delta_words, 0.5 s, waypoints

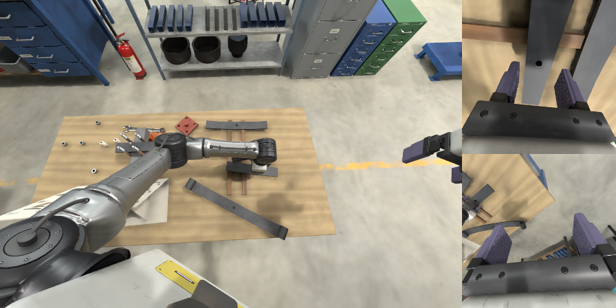R 463 357 120, 0 100 0, 89 0 -46, 94. L 106 715 230, -11 99 -1, 10 2 99, 55. Base. Camera 1595, 0 93 38, 100 0 0

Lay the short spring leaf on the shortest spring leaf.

R right 0 L left 4 down 36 near 1 tipaway 0 B500500500
